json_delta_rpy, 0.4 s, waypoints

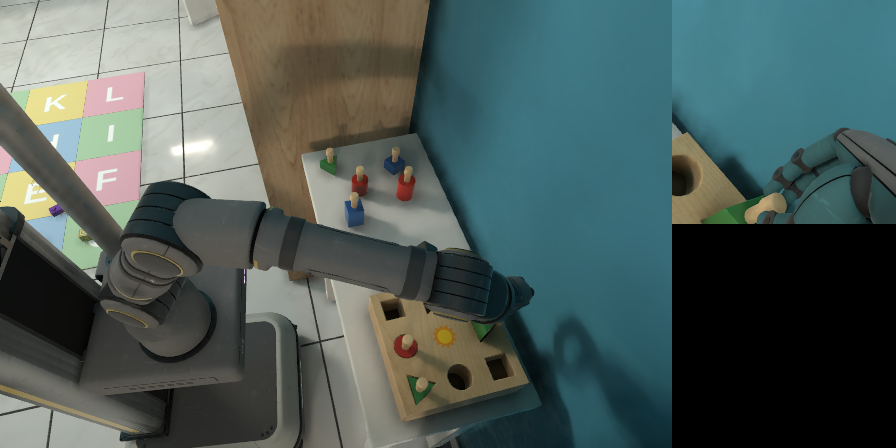R 591 -103 132, 1 0 -100, 98 21 1, 9, tips 13 29 104, 20 51 105, 6 50 105. Base. Camera 355 -315 725, 3 55 -84, 100 -10 -3

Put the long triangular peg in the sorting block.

{"arm": {"position": {"x": -0.5, "y": -0.5, "z": -12.5}, "grip": 0.00, "thumb": {"thumb_x": 0.4, "thumb_y": 6.3, "thumb_z": -2.0}, "index": {"index_x": -0.8, "index_y": -4.2, "index_z": -1.2}, "middle": {"middle_x": 0.0, "middle_y": -2.3, "middle_z": -1.0}}, "base": {"forward": -0.1, "left": 0.0, "turn_left": 0.0}}
